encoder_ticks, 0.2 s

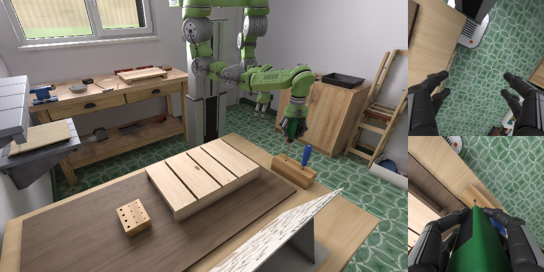R joints -18 12 58 34 45 -126 15, 579 -35 217, 5 1 -100, 67 74 4, 18, tips 20 -16 144, 18 18 146, -18 16 145, -18 -17 145. L joints -29 -56 77 83 53 -147 21, 290 113 170, -8 16 -98, -41 90 18, 101, tips 18 58 146, 18 -59 147, -18 -58 147, -18 58 147. Torso joints 833. Base. Camera 1011 -824 700, -70 49 -52, 58 81 -1
1842,2181,2709,2439,2555,609,2217,18,20,-16,144,18,18,146,-18,16,145,-18,-17,145,1715,1409,2926,2988,2646,381,2284,101,18,58,146,18,-59,147,-18,-58,147,-18,58,147,833,0,0,2048

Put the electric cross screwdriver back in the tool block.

1842,2173,2698,2450,2543,629,2203,3,18,19,121,18,-35,104,-18,-34,103,-18,34,102,1715,1408,2927,2989,2647,381,2284,101,18,58,146,18,-59,147,-18,-59,147,-18,58,147,833,0,0,2048
